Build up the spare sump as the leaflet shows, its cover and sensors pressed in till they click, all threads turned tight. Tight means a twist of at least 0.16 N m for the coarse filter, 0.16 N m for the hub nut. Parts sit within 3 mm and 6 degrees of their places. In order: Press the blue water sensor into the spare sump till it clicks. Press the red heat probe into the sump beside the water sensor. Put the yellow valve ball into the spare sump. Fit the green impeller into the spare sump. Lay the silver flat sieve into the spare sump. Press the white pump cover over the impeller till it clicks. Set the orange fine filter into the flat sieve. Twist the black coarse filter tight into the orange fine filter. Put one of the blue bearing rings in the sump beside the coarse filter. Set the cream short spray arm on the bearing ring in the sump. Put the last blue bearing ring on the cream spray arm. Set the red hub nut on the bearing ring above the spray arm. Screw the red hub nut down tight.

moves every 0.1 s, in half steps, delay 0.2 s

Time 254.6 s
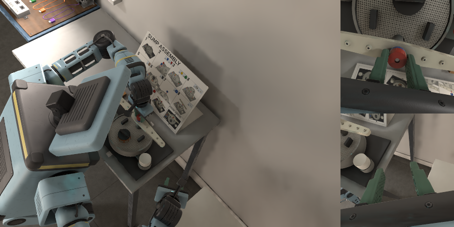C557 R543807370519565574597500476043e486794272 L507821448500600500438501579029e468778513

L500500502502536500500e498498502
L500500502502536500500
L500500502502534500500
L500500502502526500500
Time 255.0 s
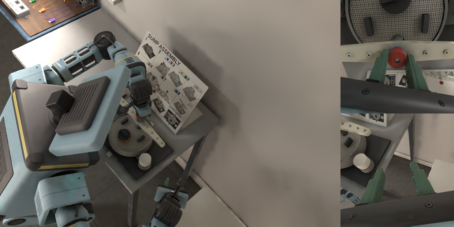C557 R543807370519565574597500476043e486793272 L507821448500600500464500593029e468779513

L500500502502518500500
L500500500500500500500
hold
hold
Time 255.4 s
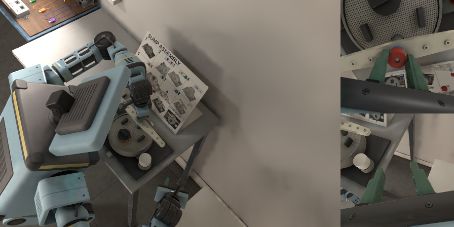C557 R543807370518565574597500476043e486793272 L507821448500600500476500597029e468779513

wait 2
L500500500500502500500
L500500500500506500500
L500500500500508500500
L500500500500510500500
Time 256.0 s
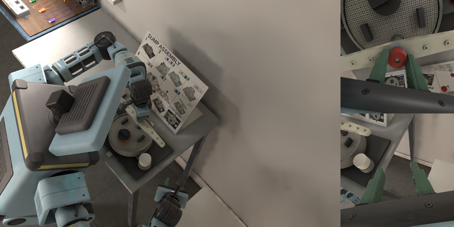C557 R543807370519565574597500476043e486793272 L507821448500600500475500597028e468779513

L500500500500508500500
hold
hold
L500500500500502500514
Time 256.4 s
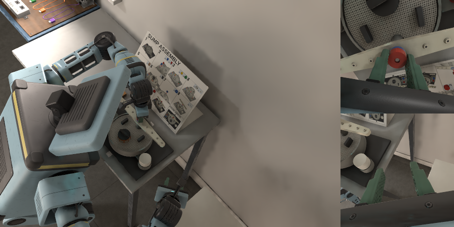C557 R543807370519565574597500476043e486793272 L507821448500600500479500598028e468779513

hold
hold
hold
hold
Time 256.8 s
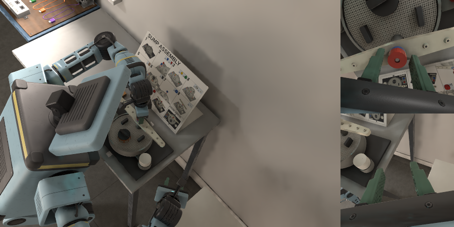C557 R543807370519565574597500476043e486793272 L507821448500600500480500598042e468779513

hold
L500486500
L494468503
L476448504e486466505
L458436506e471442513
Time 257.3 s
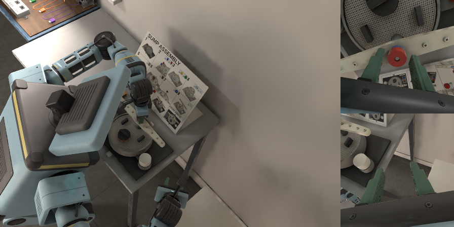C557 R543807370518565574597500476043e486793272 L507818448500600500480500598042e468778513

L446428507e463436515
L444432507e467454515
L454446506e475470512
L469462507
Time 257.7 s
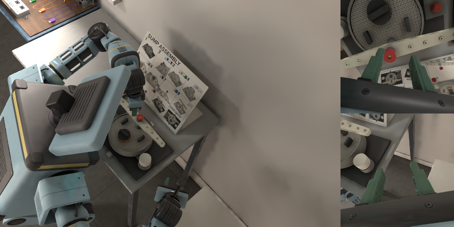C557 R543807370518565574597500476043e486793272 L496804450500600499480501598042e461767516

L484482503
hold
L500500500
hold
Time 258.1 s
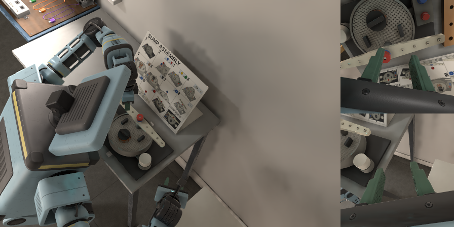C557 R543807370519565574597500476043e486793272 L492799450500600499480501598042e459764517

hold
hold
hold
hold
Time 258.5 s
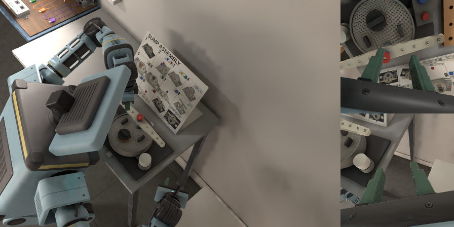C557 R543807370519565574597500476043e486793272 L492799451500600500480500598042e459764517

hold
hold
hold
hold
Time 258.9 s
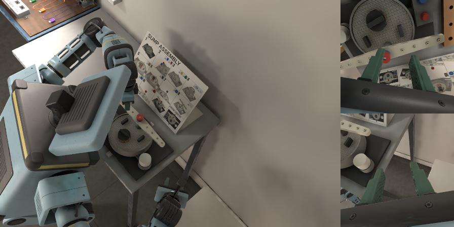C557 R543807370519565574597500476043e486793272 L492799451500600500480500598042e459764517

done
